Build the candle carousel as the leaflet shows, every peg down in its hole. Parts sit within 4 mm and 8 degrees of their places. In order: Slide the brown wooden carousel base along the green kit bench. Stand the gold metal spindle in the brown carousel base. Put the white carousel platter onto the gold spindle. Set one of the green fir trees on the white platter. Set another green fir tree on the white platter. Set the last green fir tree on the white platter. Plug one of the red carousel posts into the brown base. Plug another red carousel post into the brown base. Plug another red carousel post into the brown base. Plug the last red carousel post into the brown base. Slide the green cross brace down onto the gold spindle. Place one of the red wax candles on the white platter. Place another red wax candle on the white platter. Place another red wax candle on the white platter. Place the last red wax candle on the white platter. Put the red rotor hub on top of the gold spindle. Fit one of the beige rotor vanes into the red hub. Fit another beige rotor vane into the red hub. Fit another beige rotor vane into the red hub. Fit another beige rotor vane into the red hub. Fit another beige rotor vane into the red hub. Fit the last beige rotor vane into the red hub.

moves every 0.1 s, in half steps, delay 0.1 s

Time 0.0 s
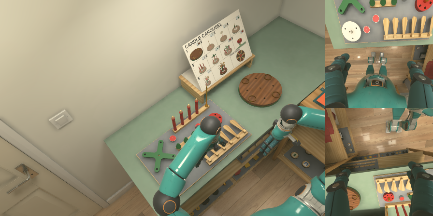C555 R589763375499600500415500448126t500425646i512574647m488574647e659724354 L515753362500600500586500552126t500575645i512426647m488426647e473717305

hold
R500496500 L500496500
R502484499e502492506 L502484499e496500508
R502470499501500502500e502478506 L500468497501500502500e495492514
R500456500e503462500 L500454497e498480511
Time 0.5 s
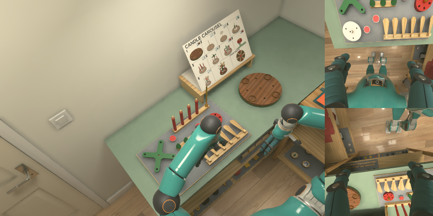C555 R589760375499600501415500448126t500425646i512574647m488574647e659722355 L516749361500600500586500552126t500575645i512426647m488426647e473717306

R500446497e500452493 L500446497e505470506
R502444496e499448488 L502444499e510464503
R502450499503500500500e500448487 L502450499503500500500e507464500
R502456499e500448487 L502454499e506464498
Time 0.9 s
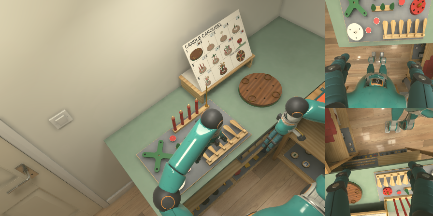C555 R590748374498600502415500448126t500425646i512574647m488574647e659711353 L516737361499600501586500552126t500575645i512426647m488426647e474709307

R500458497e502446486 L502456499e508462497
R502458499e502442483 L502456499e511458494
R502454499e500438480 L502454499e511456492
R502454499e499436476 L500454497e513456490
